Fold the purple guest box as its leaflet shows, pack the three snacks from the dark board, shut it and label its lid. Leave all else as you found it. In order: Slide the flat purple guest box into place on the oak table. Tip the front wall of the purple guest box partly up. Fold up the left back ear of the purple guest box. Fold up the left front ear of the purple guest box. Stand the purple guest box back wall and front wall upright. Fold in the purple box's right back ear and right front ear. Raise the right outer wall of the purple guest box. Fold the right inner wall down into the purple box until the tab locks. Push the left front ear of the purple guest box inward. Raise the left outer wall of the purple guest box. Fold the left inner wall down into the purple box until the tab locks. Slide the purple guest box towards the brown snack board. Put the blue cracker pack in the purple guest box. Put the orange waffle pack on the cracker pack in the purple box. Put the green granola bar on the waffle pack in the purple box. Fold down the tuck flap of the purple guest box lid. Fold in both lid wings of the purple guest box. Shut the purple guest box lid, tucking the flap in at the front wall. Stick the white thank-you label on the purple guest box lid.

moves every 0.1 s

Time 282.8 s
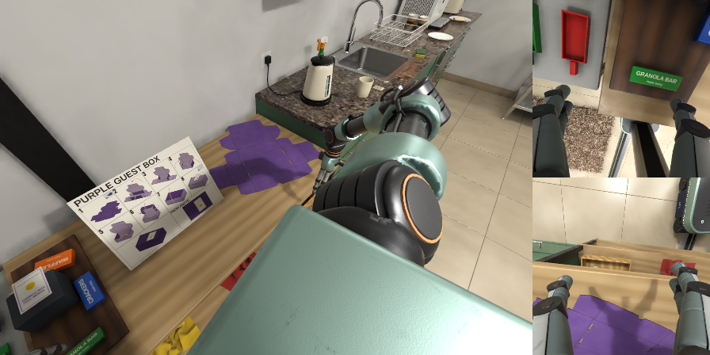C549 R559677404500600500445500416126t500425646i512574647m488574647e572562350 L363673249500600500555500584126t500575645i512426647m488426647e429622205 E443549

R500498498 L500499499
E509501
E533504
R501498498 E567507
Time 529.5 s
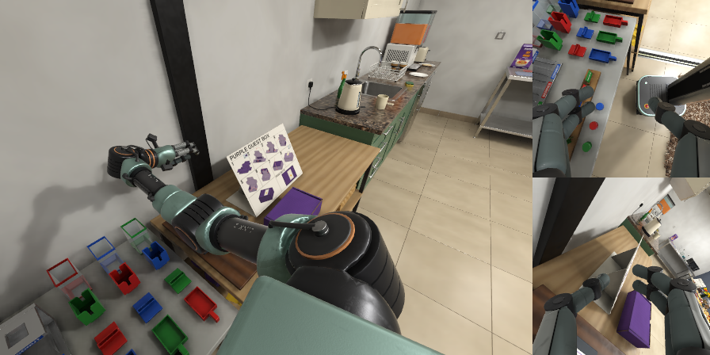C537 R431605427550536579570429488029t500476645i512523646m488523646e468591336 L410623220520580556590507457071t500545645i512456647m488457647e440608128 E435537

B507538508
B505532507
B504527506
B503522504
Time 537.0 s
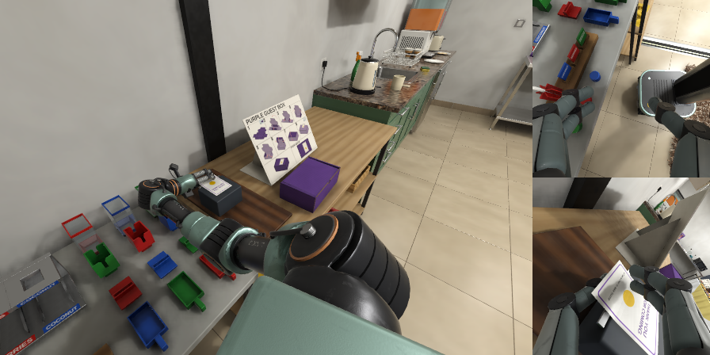C537 R442631424549535580570429488020t500481645i512518647m488518646e478607330 L410623219520580556590507457071t500545645i512456647m488457647e438608126 E435537

R496495500t500505500i500495500m500495500
R497497499i500495500m500495500
Rt500505500i500495500m500495500
R501498499t500505500i500495500m500495500
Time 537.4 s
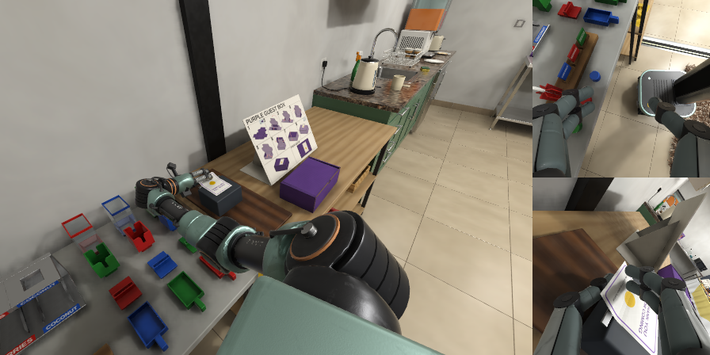C537 R441630424549535580570429488009t500486645i512512647m488513647e476606330 L410623219520580556590507457071t500545645i512456647m488457647e438608125 E435537

R503494499i500495500m500495500
R504489498t500505500i500495500m500495500
R507484495t500505500i500495500m500495500
R510481493i500495500m500495500
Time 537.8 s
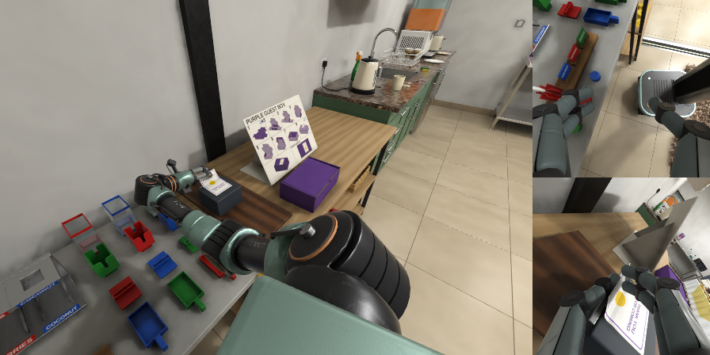C537 R443625423549535580570429489000t500491646i512508647m488507647e478608330 L410623219520580556590507457071t500545645i512456647m488457647e438608125 E435537

R511478492t500502499i500498499m500499499
R513477491t500505497i500495497m500498498
R514477490t500509495i500493496m500496497
R514476490t500505498i500495498m500498499
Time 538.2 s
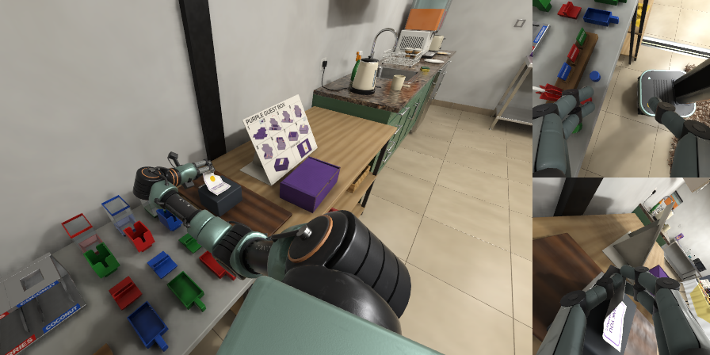C537 R447617420549535580570429489000t500494644i512507646m488505645e484612330 L410623219520580556590507457071t500545645i512456647m488457647e438608125 E435537

R514474489t500502499
R514474489
R512471490t500503499i500495498m500497499
R510471492
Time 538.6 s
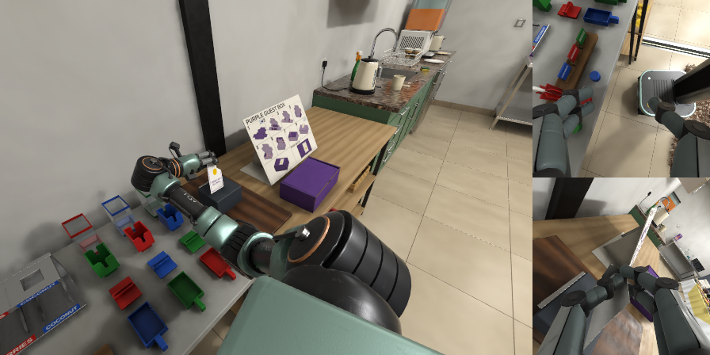C537 R453604415549536580570429489000t500494644i512506646m488504645e488614331 L410623219520580556590507457071t500545645i512456647m488457647e438608126 E435537

R506480496
R503492499t500504498
Ri500495497
Rm500497499
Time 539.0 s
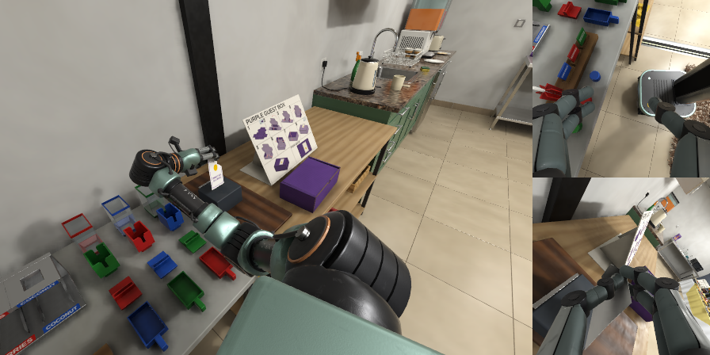C537 R454601414549535580570429489000t500495644i512506646m488504645e489613332 L410623219520580556590507457071t500545645i512456647m488457647e438608126 E435537

Ri500495498
Rt500503499
E507501
E527505
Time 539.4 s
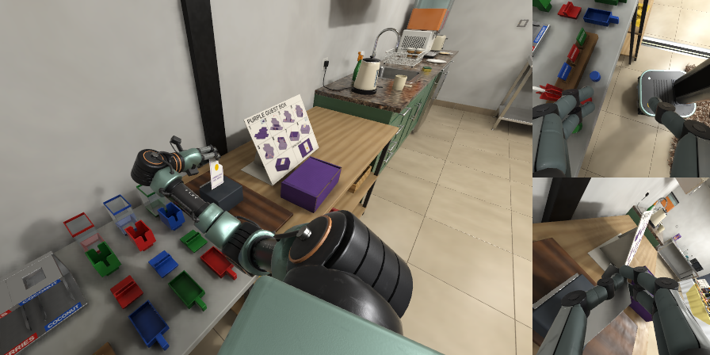C537 R457601415550535579569429487000t500495644i512506646m488504645e490613332 L410623221521580556590507456071t500545645i512456647m488457647e436608127 E436537

E558511
E591518
E619524
E638527
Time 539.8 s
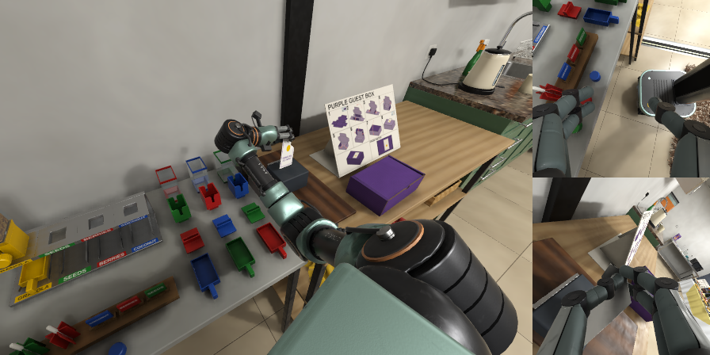C542 R531599417577535553559429462000t500495644i512506646m488504645e530611328 L413621257541580543566507425071t500545645i512456647m488457647e401607159 E459542

E645529
E640528
E622524
R500499499 E594518
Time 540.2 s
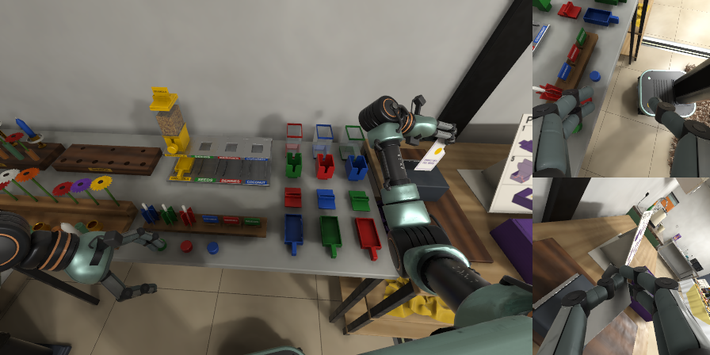C549 R630597369594535502528429435000t500495644i512506646m488504645e579609296 L442619301558580514513507401071t500545645i512456647m488457647e378604227 E492548

E559511
hold
hold
hold
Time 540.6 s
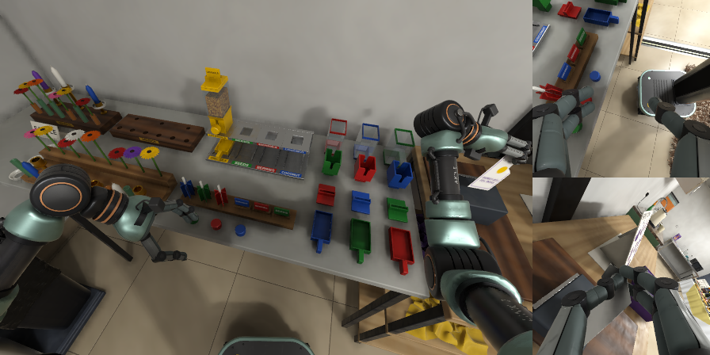C550 R648596349593535488518429432000t500495644i512506646m488504645e588609284 L453619309559580505498507400071t500545645i512456647m488457647e379604245 E501550

hold
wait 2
R500486499
R500474499
R500470499m500497499
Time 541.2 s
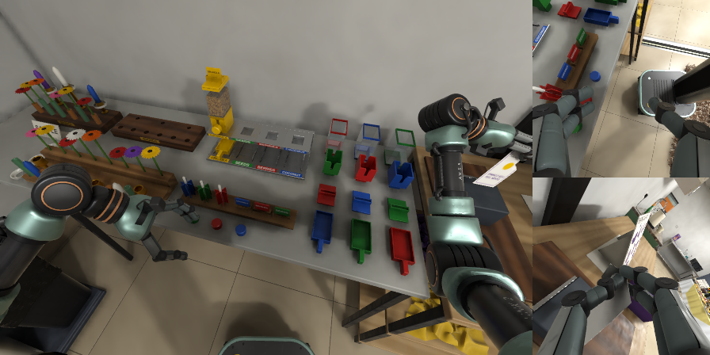C550 R649593349593535488518429432000t500495644i512506646m488504645e588607285 L453619309559580505498507400071t500545645i512456647m488457647e379604245 E501550

R500473498
R500483498
R500494499
hold
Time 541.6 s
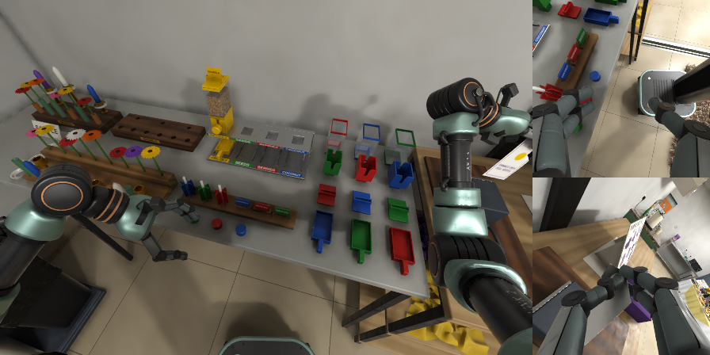C550 R649584349593535488518429432000t500495644i512506646m488504645e589604288 L453619309559580505498507400071t500545645i512456647m488457647e379604245 E501550

hold
hold
hold
R500500499
hold
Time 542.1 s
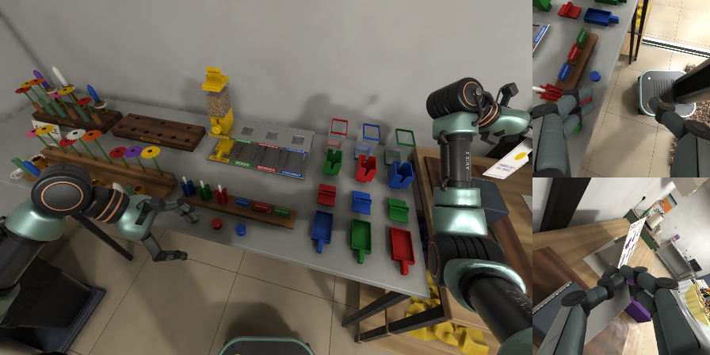C550 R649584349593535488518429432000t500495644i512506646m488504645e589604288 L453619309559580505498507400071t500545645i512456647m488457647e379604245 E501550

hold
hold
B500499500
Rm500496499 B498495499
B497489499
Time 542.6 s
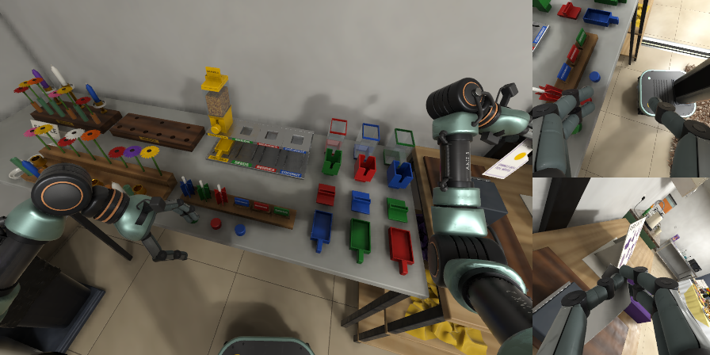C550 R649584349593535488518429432000t500495644i512506646m488504645e589604288 L454619309560580505498507400071t500545645i512456647m488457647e379604245 E501550

R503500498i500495498 B495484498
Rt500504499 B493478497
B491473496
Ri500494497 B490468496
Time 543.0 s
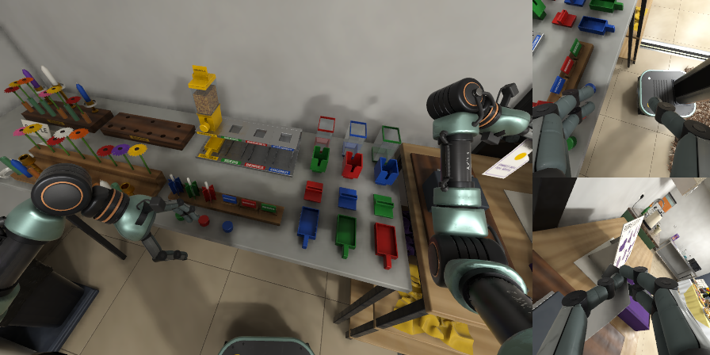C550 R649584349593535488518429432000t500495644i512506647m488504645e588604288 L453619309559580505498507400071t500545645i512456647m488457647e377604245 E501550

Rm500496498 B489463495
B487458495
B485454494
B484450493
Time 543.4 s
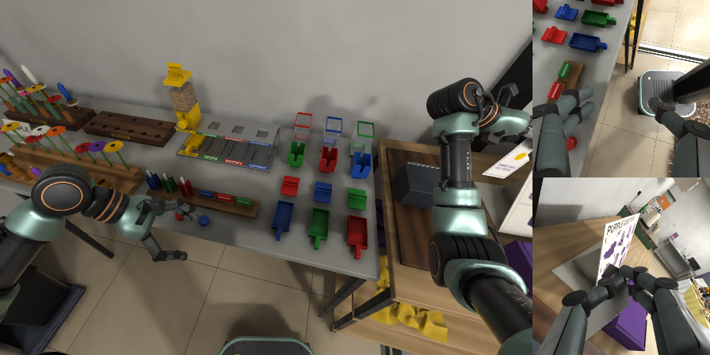C550 R649584349593535488518429432000t500495644i512506647m488503645e586604289 L453619309559580505498507400071t500545645i512456647m488457647e376604245 E501550

B483445492
B482443493
R501500499 B481440492
B480437491
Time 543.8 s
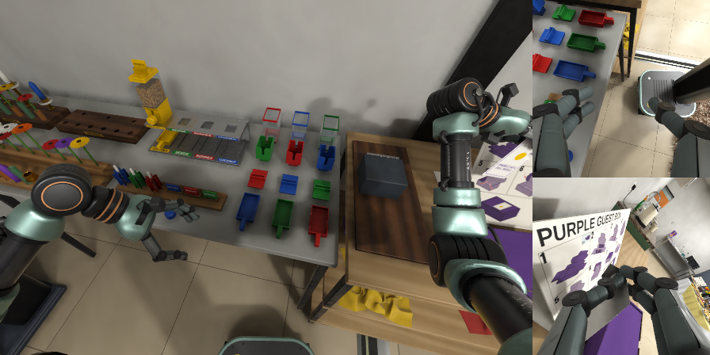C550 R649584349593535488518429432000t500495644i512506647m488503645e585604289 L453619309559580505498507400071t500545645i512456647m488457647e375604245 E501550

B479436492
B478434492
B476431492
B476431492
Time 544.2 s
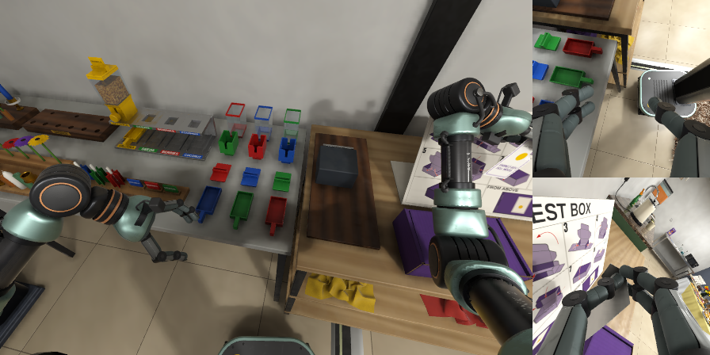C550 R648585347593536488518429432000t500495644i512506647m488503645e584604287 L453618308559581505498507400071t500545645i512456647m488457647e372603243 E501550

B475430492
B474430493
B474428493
L492500488 B476429494
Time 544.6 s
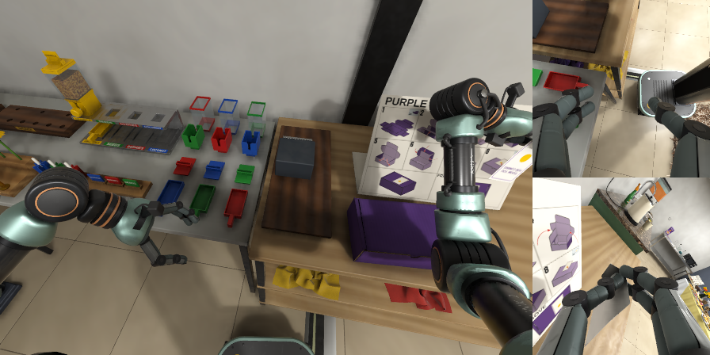C552 R648584343593535488518428433000t500495644i512506647m488503645e588606277 L455619302560580503498506400071t500545645i512456647m488457647e372599235 E501550

L494497481502500501500 B477430489
B477432485
L513497496 B481437487
L499500500 B484437490
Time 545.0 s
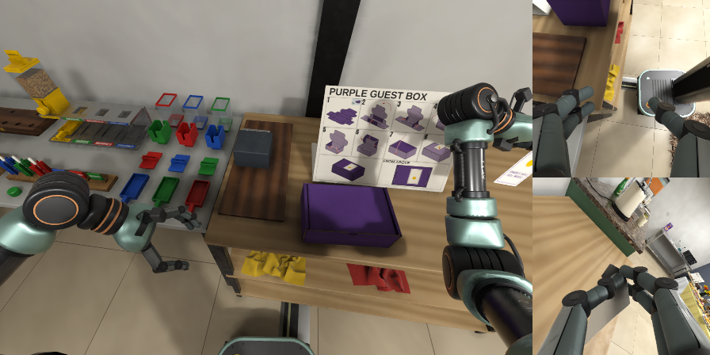C551 R651586342593536488519429432000t500495644i512506647m488503645e589606279 L455618302558581504497507400071t500545645i512456647m488457647e370599237 E501550

R491497500 B486439494
B486446495
Rt500505498m500495498 B483453490
B486456493
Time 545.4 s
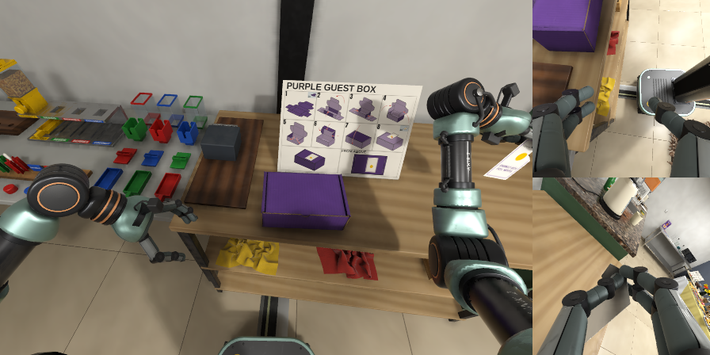C550 R649584349593535488518430431000t500495644i512506647m488503645e587604289 L452618309559581505498507400071t500545645i512456647m488457647e374601246 E501550

L499502505 B488457494
L504499499500500500500 B489460495
L505498497 B489464496
B490468496
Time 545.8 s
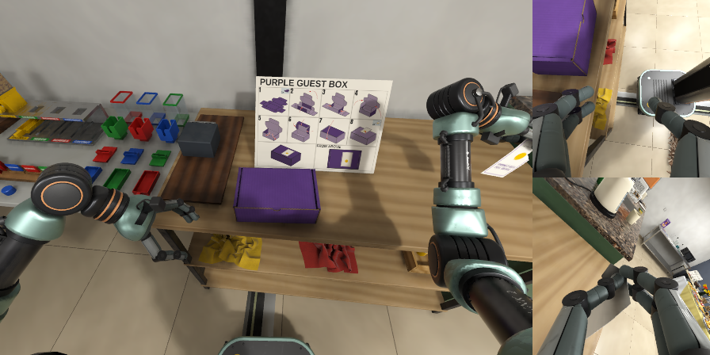C550 R648585348593536488518429432000t500495644i512506647m488503645e585604288 L453618309559581504498507400071t500545645i512456647m488457647e375604245 E501550

B492472497
B494476499
B495482499
L486503493 B496489497
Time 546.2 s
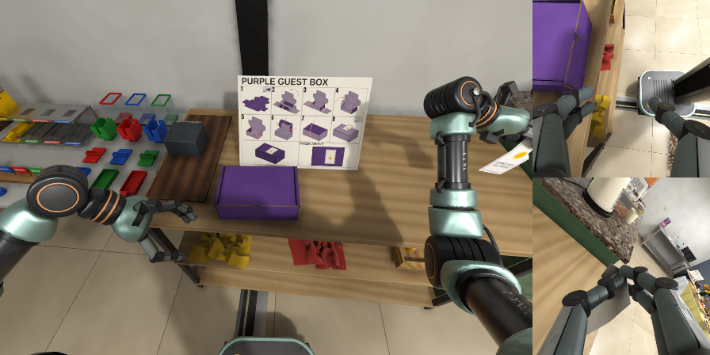C550 R644585347592536488519430431000t500495644i512506647m488503645e580606289 L449618309558581505498508400071t500545645i512456647m488457647e367600244 E501550

L484505497 B498495498
L485505500
L489503498
L493501494
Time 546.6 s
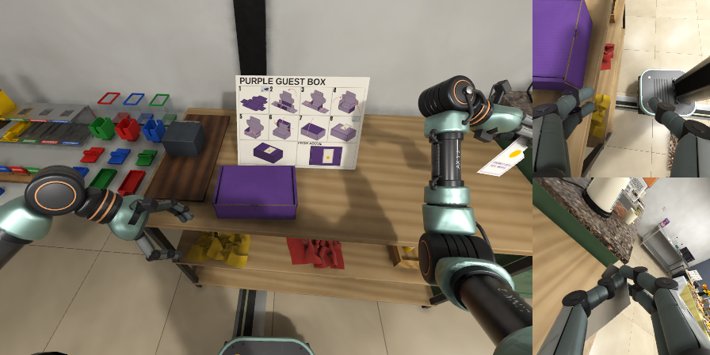C550 R643585349593535488518429432000t500495644i512506647m488503645e580605288 L447619309559581505498507400071t500545645i512456647m488457647e366595242 E501550

L495500491500501500500
hold
hold
hold
